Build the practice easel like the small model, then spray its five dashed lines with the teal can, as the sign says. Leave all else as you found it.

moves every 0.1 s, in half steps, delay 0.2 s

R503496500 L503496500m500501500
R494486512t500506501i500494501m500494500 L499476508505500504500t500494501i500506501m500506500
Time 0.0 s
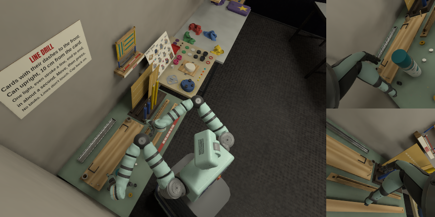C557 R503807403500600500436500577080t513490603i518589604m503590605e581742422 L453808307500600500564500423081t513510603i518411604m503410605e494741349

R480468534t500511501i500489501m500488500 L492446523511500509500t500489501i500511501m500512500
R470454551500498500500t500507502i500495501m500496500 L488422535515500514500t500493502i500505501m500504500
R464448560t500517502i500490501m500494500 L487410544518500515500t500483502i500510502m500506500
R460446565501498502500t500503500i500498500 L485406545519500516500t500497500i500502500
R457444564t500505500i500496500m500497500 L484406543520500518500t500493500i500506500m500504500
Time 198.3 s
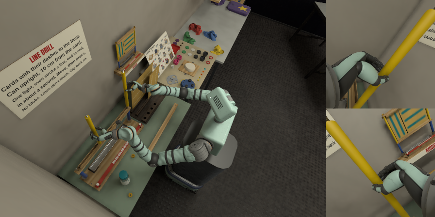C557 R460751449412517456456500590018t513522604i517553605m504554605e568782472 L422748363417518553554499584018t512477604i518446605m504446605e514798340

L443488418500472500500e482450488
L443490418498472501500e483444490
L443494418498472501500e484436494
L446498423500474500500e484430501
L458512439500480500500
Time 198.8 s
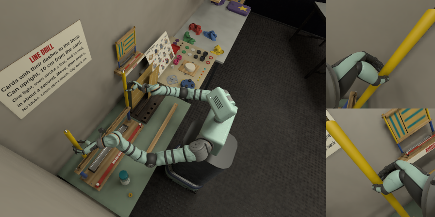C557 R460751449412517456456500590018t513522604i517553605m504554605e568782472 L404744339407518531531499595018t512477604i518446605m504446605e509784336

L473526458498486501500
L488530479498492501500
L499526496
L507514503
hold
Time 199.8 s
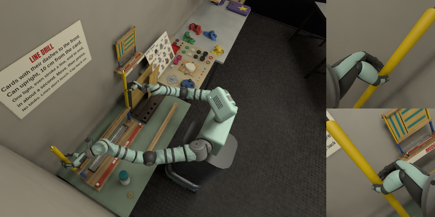C557 R460750449412517456456500590018t513522604i517553605m504554605e568782472 L393752324403518515515500599018t512477604i518446605m504446605e507775336

R507496503 L511492505
R508496504
hold
hold
hold
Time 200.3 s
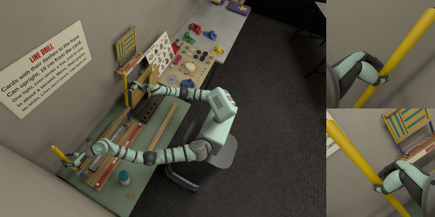C557 R460751449412517456456500590018t511523604i517553605m503554605e568783472 L394751325403518515515500599018t512477604i518446605m504446605e507776336

L511494502
L516492501
L516492501
R506494501 L516492501
hold
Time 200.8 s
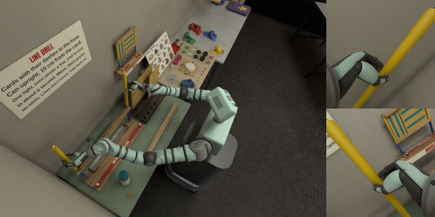C557 R460751449412517456456500590018t511523604i517553605m503554605e568783472 L395751325403518515515500599018t512477604i518446605m504446605e507777336

hold
hold
R506498498 L506496501
R508500497t504519494 L508500501t503483495i499511496m500508496
R508502497 L508504501
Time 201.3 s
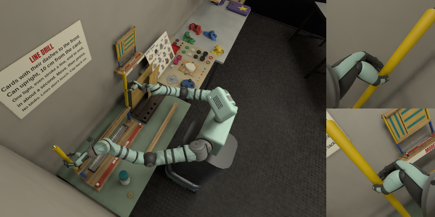C557 R460751449412517456456500590018t511523604i517553605m503554605e568783472 L396751325403518515515500599018t512477604i518446605m504446605e507779335

R508504497 L507504500
R506506498 L504504499
R504506499 L503506500
R503496500 L506494501
R503496500 L503494500
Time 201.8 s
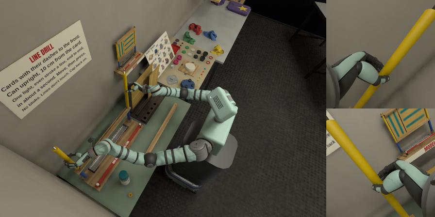C557 R461752448412516456456500590018t513522604i517553605m503554605e568784472 L396753325403517515515500599018t514478604i518447605m504447604e508780335

hold
hold
hold
hold
R504494499t501519494 L504492502
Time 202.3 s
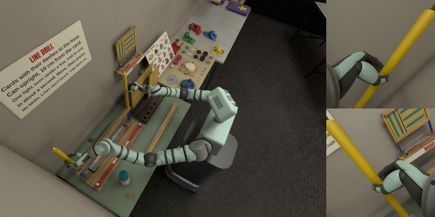C557 R461752448412516456456500590018t513522604i517553605m503554605e568785472 L396753325403518515515500599018t514478604i518447605m504447604e508780335

R504490499 L504488502t500482495m500506498
R504488499 L506484501
R506486501 L507482500
R507488500
hold
L506494501
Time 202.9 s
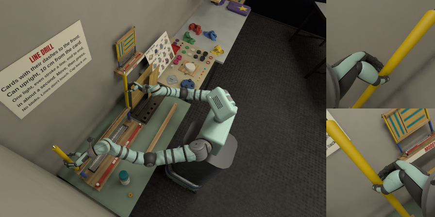C557 R461751448412517456456500590018t512523604i517553605m503554605e568784471 L396751325403518515515500599018t512478604i518447605m504447605e507779335

hold
R504496502
R503498505 L503498500
R503502508 L500500500
R503504505 L503502500
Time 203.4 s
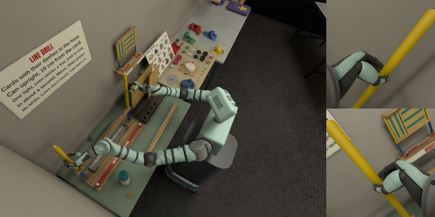C557 R461751448412517456456500590018t512523604i517553605m503554605e568784471 L396751325403518515515500599018t512478604i518447605m504447605e507779335

R504504502 L506504501
R504506502 L506506501
R506506501 L503504500
R503504500 L503502500
R501504502499500498500 L500502500500500497500
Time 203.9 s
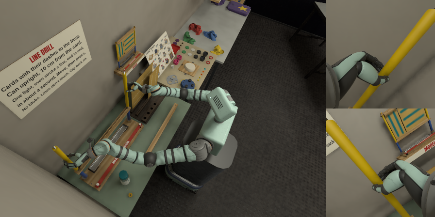C557 R461753449412517456456500590018t512523604i517553605m503554605e569785472 L395753324403518515515500599018t512478604i518447605m504447605e508779335

R501506502499500496500 L499504498502500496500
R501504502 L500502500502500496500
R502500503 L503498500
hold
hold
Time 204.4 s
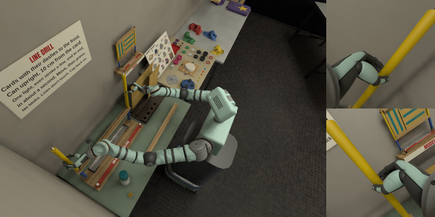C557 R460756449412518456456501590018t512523604i517553605m503554605e569785471 L394756324403520515515498599018t512478604i518447605m504447605e507778336

Lt503481494
R506498501 L507496500
R504510499 L507510500
R504522499498500501500 L507522500
R506524501 L506526501
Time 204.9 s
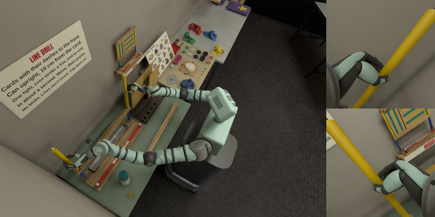C557 R460756449412518456456501590018t512523604i517553605m503554605e569786471 L394756324403520515515498599018t513478604i518447605m504447605e507778336

R506520501t502514496i500491497m500495498 L506520501t502486496i500508498m500505498
R506512501t501505499i500497499m500498499 L506510501t500495499i500503499m500502499
Rt500499500i500501500m500501500 Lt500501500i500499500m500499500
Rt500499500i500501500m500501500 Lt500501500i500499500m500499500
Rt500498500i500502500m500502500 Lt500502500i500498500m500498500
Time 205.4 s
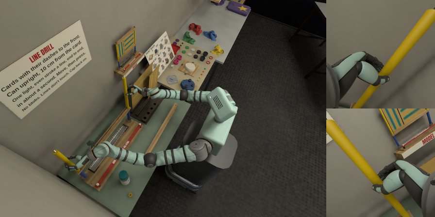C557 R460762449412518456456501590020t512522604i517554605m503554605e570790471 L394762324403520515515498599020t513479605i518446605m504446605e508782335

Rt500498500i500502500m500503500 Lt500502500i500498500m500497500
R503496500t500495500i500507500m500506500 Lt500505500i500494500m500494500
Rt500492500i500509500m500509500 Lt500507500i500491500m500491500
Rt501495500i501508500
Lt500503500i500495500
